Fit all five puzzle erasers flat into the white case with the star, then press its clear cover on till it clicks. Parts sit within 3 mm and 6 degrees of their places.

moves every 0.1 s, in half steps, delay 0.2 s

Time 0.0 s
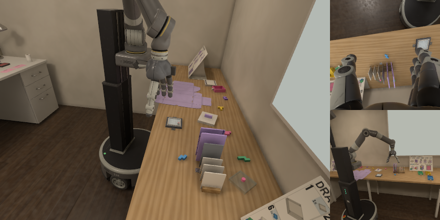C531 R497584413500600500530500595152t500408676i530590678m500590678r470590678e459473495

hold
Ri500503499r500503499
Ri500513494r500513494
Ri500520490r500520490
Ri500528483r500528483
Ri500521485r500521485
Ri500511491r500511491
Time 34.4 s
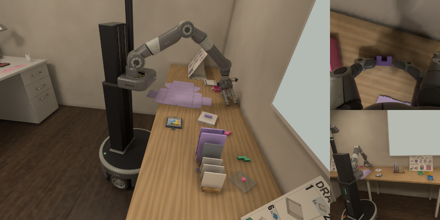C531 R635657577525597502509500400043t500466658i530624657m500532661r470624657e537533572

Rm500494500
Rt500504500m500494500
Rt500499499m500498499
Rt500500498i500497502m500496497r500497502
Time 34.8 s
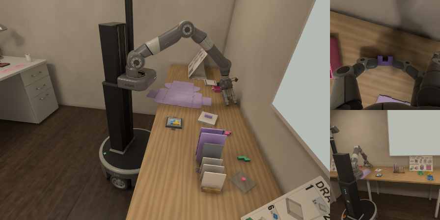C531 R635657577525597502509500400033t500471659i530624657m500528661r470624657e537533572

Ri500495505r500495505
Rt500503499i500494505m500496499r500493506
R500500500i500492506r500492506
Ri500493506r500493505
Ri500494504r500495504
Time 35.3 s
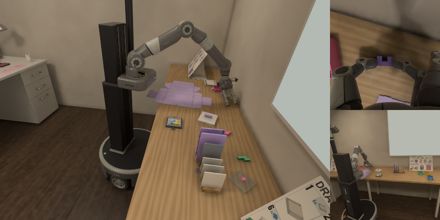C531 R635657577525597502509500400033t500470658i530619662m500526660r470619662e537533572

R500498500i500496503r500493504
R500488500i500501499r500494504
R499476498502502499500t500502499r500496502
R493454495502506499500r500497502
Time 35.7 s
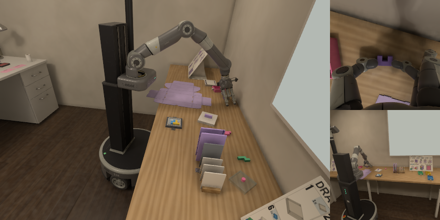C531 R635657576525597502509500400033t500470658i530609670m500526661r470612667e537533572

R482436485500512500500e469456495
R455434466500520500500
R428448444500528500500
R414466432500532500500
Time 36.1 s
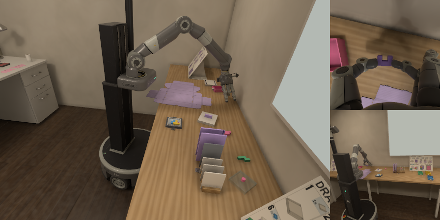C531 R632646574526597501502500400033t500470658i530612668m500526661r470608669e533527571

R410484428501536502500
R407496427499540503500
R407500427498544501500
R408500429498544501500
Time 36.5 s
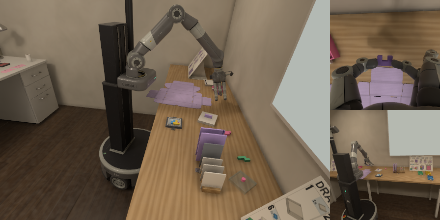C531 R613640559526596494476501403033t500470658i530612668m500526661r470608669e519512570

R410502428499546503500
R410502428499548503500
R410500428499548503500
R411500429498548501500
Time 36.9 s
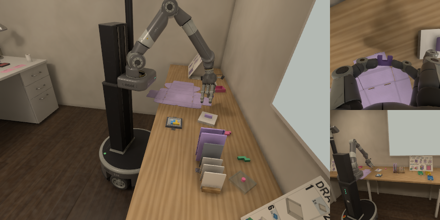C531 R592640543522597486444501417033t500470658i530612668m500526661r470608669e509505571

R411500429498548501500
R410500428499548503500
R410500425499546503500
R411500427498546501500
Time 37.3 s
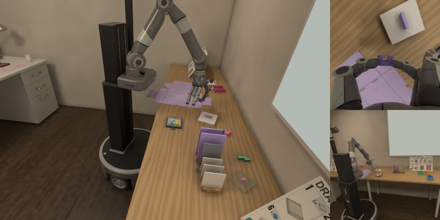C531 R571640528516597479418501443033t500470658i530612668m500526661r470608669e501500572

R410500428498546501500
R409500426499542503500e487492482
R410500425499540503500e490492478
R410502425498538501500
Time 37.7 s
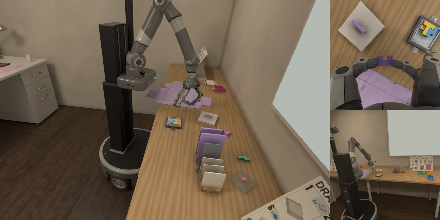C531 R551640512507597476403501475033t500470658i530612668m500526661r470608669e497498570

R412504428498534501500
R419512436499528503500
R431524445499522503500
R455536462498514501500
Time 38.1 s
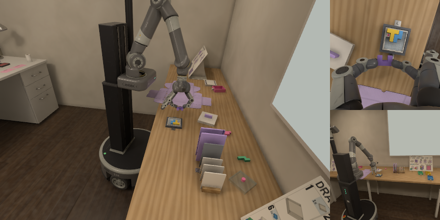C531 R530640496500597475400501502033t500470658i530612668m500526661r470608669e494496564

R475540480498506501500
R488534491
R498524497
hold
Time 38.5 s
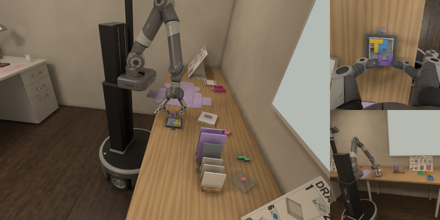C531 R521648489497597475401500511033t500470658i530612668m500526661r470608669e500499557

R501502502
hold
hold
hold
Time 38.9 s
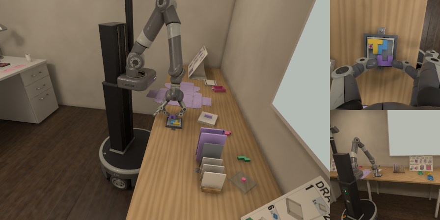C531 R521650489497597474401500511033t500470658i530612668m500526661r470608669e503500555

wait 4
R502500499
R502502499
R502504499
R500504500
R500504500
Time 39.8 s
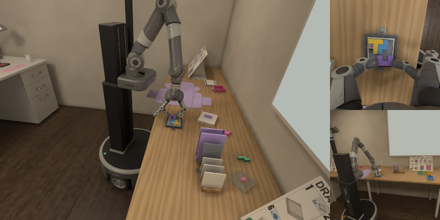C531 R521651489497597474401500511033t500470658i530612668m500526661r470608669e503500555

R500506500
R500508500
R500508500
R500508500500502500500
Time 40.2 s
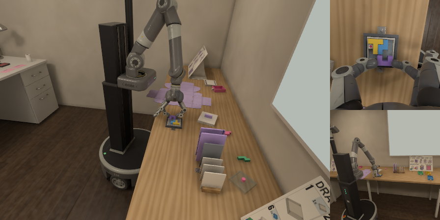C531 R522652489497597474401500511033t500470658i530612668m500526661r470608669e504501555

R499508498
R499508498
R500506500
R501504502
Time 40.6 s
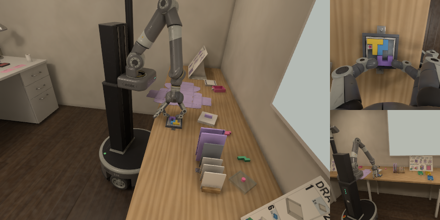C531 R521654488497597474401500512033t500470658i530612668m500526661r470608669e506502553

hold
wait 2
Rt500501499i500502499m500498499
Rt500501500i500501500m500499500
Rt500498500m500502500
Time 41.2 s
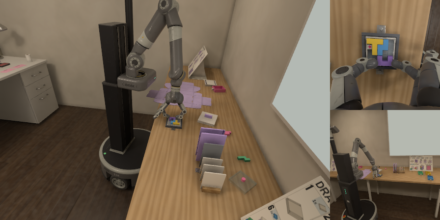C531 R522655489497597474401500512033t500470658i530612668m500526661r470608669e506502553

Rt500497500m500503500
Rm500503500
Ri500506496m500503500r500507495
Ri500507495m500501500r500512492
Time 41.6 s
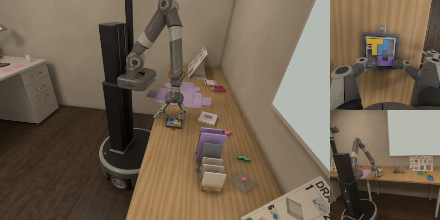C531 R522655489497597474401500512035t500469658i530612668m500528661r470608669e506502553

Ri500510492r500513491
Ri500508493r500509493
Rm500500499r500505496
Rt500501500i500504496r500503497
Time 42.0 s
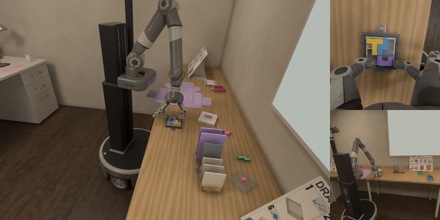C531 R522655489497597474401500512039t500467658i530618663m500530661r470619662e506502553

Ri500505496
hold
R500494500t500501500i500503497m500499500
R500482500t500502499i500498501m500496499r500496503
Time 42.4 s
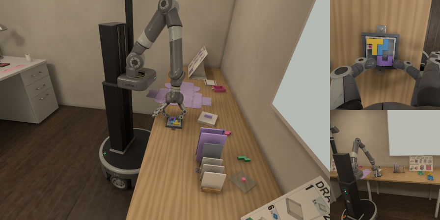C531 R522655489497597474401500512039t500468658i530621660m500530660r470624658e506502553

R505464497502494499500t500501500i500500499m500499500r500501500
R517446493502486499500t500502499i500498502m500497499r500498502
R544444484503474501500t500503501i500502498m500498501r500503498
R576456475505458501500t500501500i500501500m500498500r500501500
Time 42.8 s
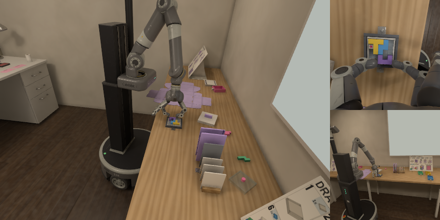C531 R522650488498597475401500510035t500469657i530622659m500528659r470622659e503500555

R594472466508448502500t500501500i500495504m500497500r500495504
R596486463510442501500i500501500m500499500r500499500
R597494464510440501500t500502499i500498502m500497499r500499500
R596498465509438504500t500501500i500505495m500499500r500506494
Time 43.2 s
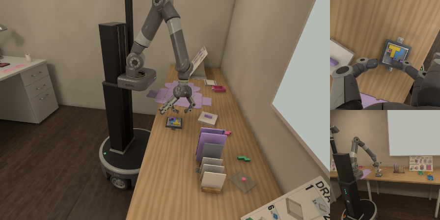C531 R537640483504598479402499481032t500471658i530624658m500526660r470623659e498498551

R594500466509436504500i500504496m500501500r500505496
R592500467509434504500i500504496m500502501
R591500466507434505500i500503497r500505496e533542437
R594500466506436506500r500504496
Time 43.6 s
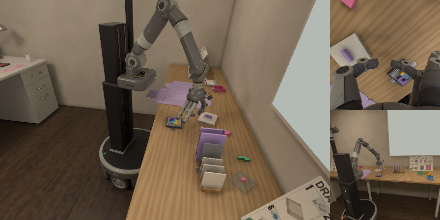C531 R558640475508599489422499437029t500472658i530621661m500524659r470619662e505504538

R597500467504438507500
R598502466503438505500i500503497r500503497
R594502466503444505500i500503497r500505496
R586502469500454504500i500503497
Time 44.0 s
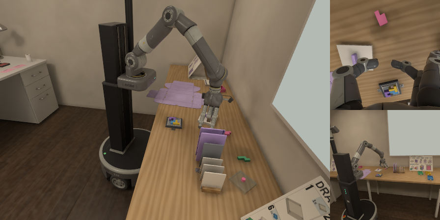C531 R582639467505600498467500405031t500472658i530619662m500526660r470621660e517520523

R576506475499462503500i500506494r500503497
R561516481499472503500
R538522485498482501500
R518522494500488500500
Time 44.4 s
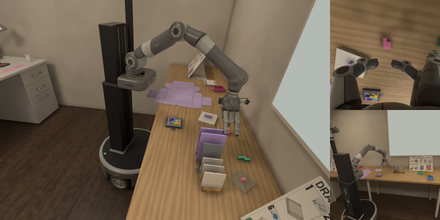C531 R598640461501600500498500400031t500472658i530618663m500526660r470625657e525532517

R504514500
hold
hold
hold
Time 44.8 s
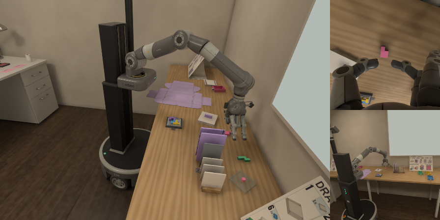C531 R603645459500600500509501400031t500472658i530619662m500526660r470625657e529540514

hold
hold
R500504500
R500518500500504500500
R503536501500508500500
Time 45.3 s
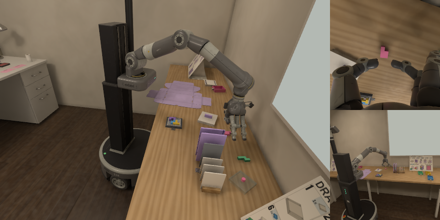C531 R603645459500600500508500400031t500472658i530619662m500526660r470625657e529540514

R503548501500508500500
R500548500500508500500
R500536500
R500520500499502498500
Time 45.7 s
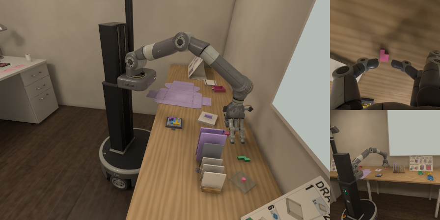C531 R603652459500600500504500400031t500472658i530619662m500526660r470625657e531544514

R500508500
hold
R500500500
hold
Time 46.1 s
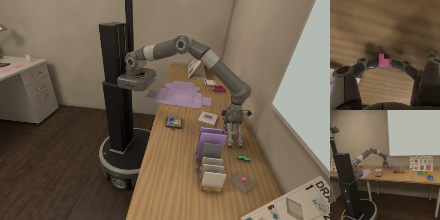C531 R603657459500600500501500400031t500472658i530619662m500526660r470625657e532546513

Rt500504500m500496500
Rt500505500m500495500
Rm500495500
Rt500504500m500495500
Rm500495500
Rt500503500m500495500
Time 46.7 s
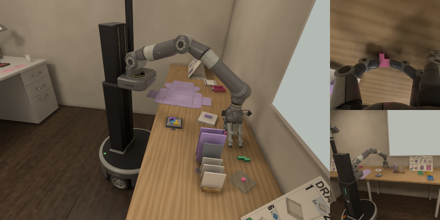C531 R603657459500600500501500400023t500476658i530619662m500521660r470625657e532546513

Rt500499499i500505495m500498498r500499501
Rt500500499i500502498m500497498r500493506
Rt500502498i500499500m500495497
Rt500503499i500499501m500496499r500492506
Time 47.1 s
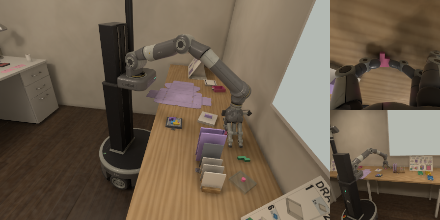C531 R603657459500600500501500400019t500477658i530619662m500519661r470625657e532546513

Ri500499500r500492506
Rr500492506
Rm500495498r500493505
R500498500i500495504r500495503
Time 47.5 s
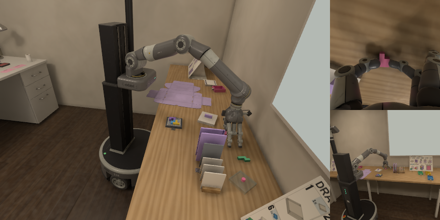C531 R603657459500600500501500400020t500476658i530615665m500519660r470616664e532546513

R500490500i500493505
R498476501500502500500
R493454504500508500500i500498501
R483440507500518500500i500499500
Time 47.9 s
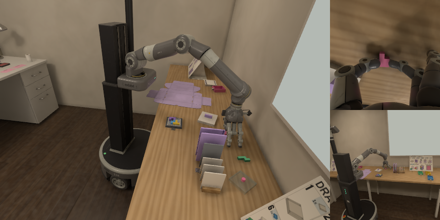C531 R603657459500600500501500400019t500476658i530611668m500519660r470608669e531545513

R455438514500534500500
R428448523501548502500
R411464531501556502500
R406480534501562502500
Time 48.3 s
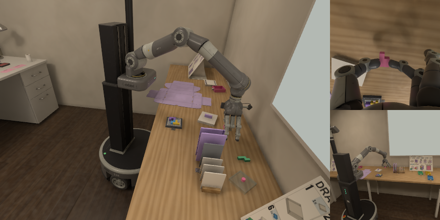C531 R598645461501600500486500401019t500476658i530608669m500519660r470608669e527535517

R407492535501566502500
R408498533501568502500
R408500533501568502500e463452535
R410500532501568502500e462456534
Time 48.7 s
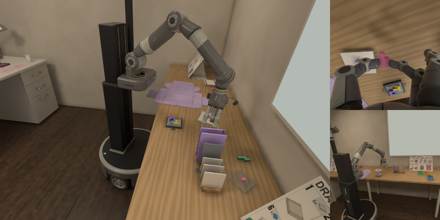C531 R578640469501600500443500418019t500476658i530608669m500519660r470608669e518518527

R408500533501566502500
R408500533501566502500
R406502534501562502500
R406506534501556502500
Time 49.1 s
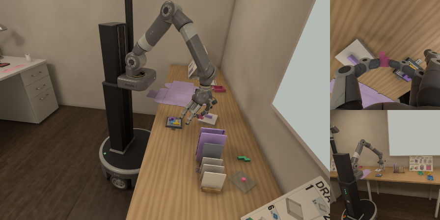C531 R558640476501600500409501458019t500476658i530608669m500519660r470608669e509508535

R414514531499548503500
R427522526499538503500
R450532517501522502500
R470540508501510502500
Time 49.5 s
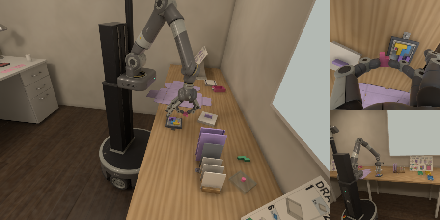C531 R536642484501600500400501505019t500476658i530608669m500519660r470608669e500500542

R488534503
R498522501
R501510502
R500504500
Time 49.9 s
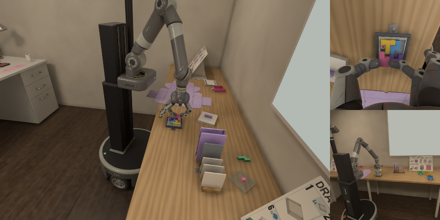C531 R530649486500600500401500512019t500476658i530608669m500519660r470608669e502502541

R500500500
hold
hold
hold
hold
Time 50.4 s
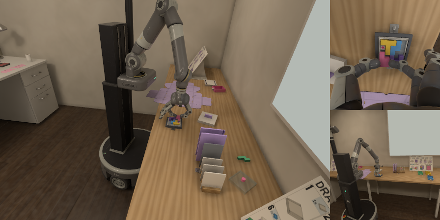C531 R530650486500600500401500512019t500476658i530608669m500519660r470608669e503503540

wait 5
R500502500
hold
R500502500
R500504500
R500508500
R499508498
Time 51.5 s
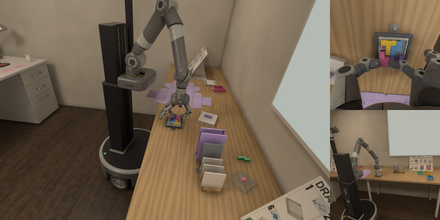C531 R530651486500600500401500512019t500476658i530608669m500519660r470608669e504503540

R498508497
R499508498
R500508500
hold
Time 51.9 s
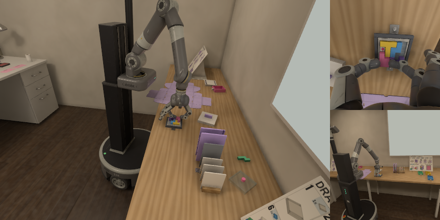C531 R530653486500600500401500512019t500476658i530608669m500519660r470608669e505504539

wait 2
Rt500501499m500498499
Rt500499500m500499500
Rt500498500m500502500
Rt500497500m500503500
Rt500498500m500504500
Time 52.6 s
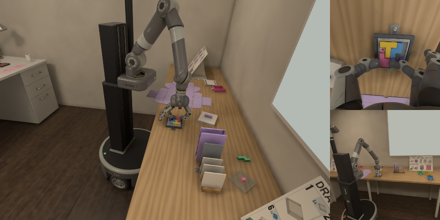C531 R530654486500600500401500512020t500476658i530608669m500519660r470608669e505504538

Rt500499500i500507495m500503500r500507495
Rt500501500i500511492r500512492
Ri500511492r500512492
Ri500508494r500509493
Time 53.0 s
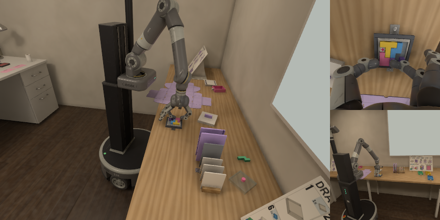C531 R530654486500600500401500512025t500474658i530609668m500522661r470609668e505504538

Ri500506496r500505496
Ri500505497
Ri500503498r500504496
Ri500501499r500503497
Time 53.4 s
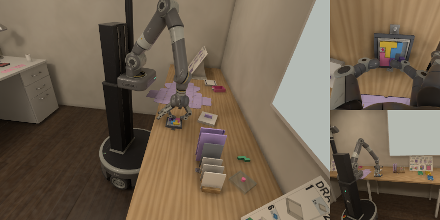C531 R530654486500600500401500512025t500475658i530622659m500523661r470621660e505504538

R500494500t500497500m500503500
R500482500r500504496
R506468506500492500500t500498500r500504496
R516460516500478500500
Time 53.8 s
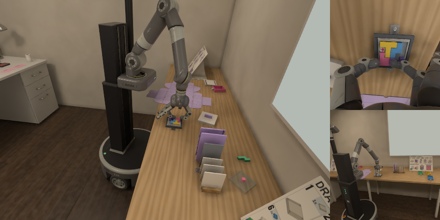C531 R530653486500600500401500512026t500474658i530624657m500523661r470622660e505504538

R524460521500470500500
R526470522500466500500r500503497
R524482518500470500500
R517490513500480500500r500503497
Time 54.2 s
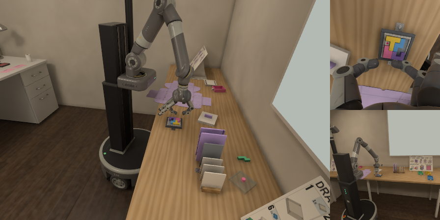C531 R533645489500600500400500498030t500473658i530625657m500526661r470622659e500500543

R510494510501490502500
hold
hold
Rr500503497
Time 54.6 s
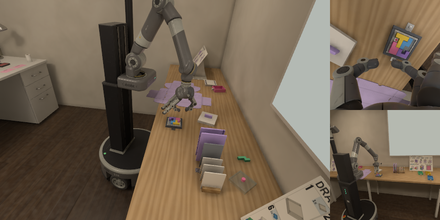C531 R537642492500600500402499481030t500472658i530625657m500526661r470621660e498499545

hold
B500500498
Rr500503497 B499500493
B497500485
Rr500503497 B496500476
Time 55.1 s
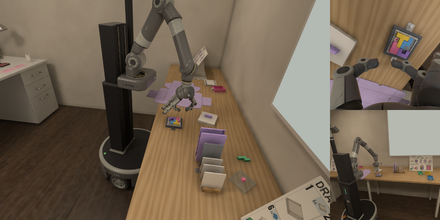C531 R537642492500600500402500481030t500472658i530625657m500526661r470620661e498499545

R499500498r500503497 B495500468
R499500498r500503497 B494500461
Rr500503497 B493500455
Rr500503497 B492500448
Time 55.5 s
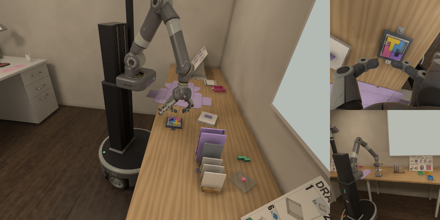C531 R530642486499600500401499488030t500472658i530625657m500526661r470618663e496499541

R499500498r500504496 B491501442
B491501436
Rr500506495 B490501432
B489501429
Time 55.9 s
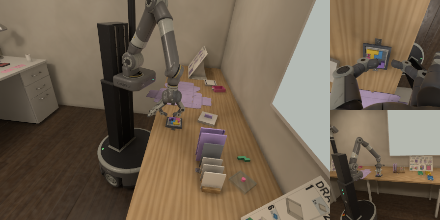C531 R513642474499600500400499504030t500472658i530625657m500526661r470615665e488499534

B488501425
Rr500505496 B488501422
Rr500505496 B488501420
Rr500505496 B488501420
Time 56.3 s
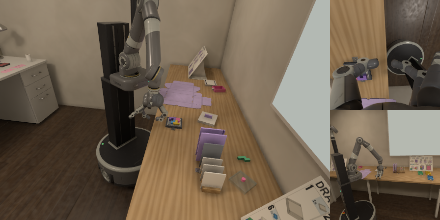C531 R487642462500600500403500526030t500472658i530625657m500526661r470618663e476499527

Rr500504496 B487501419
Rr500503497 B487501420
B488501421
B489501423
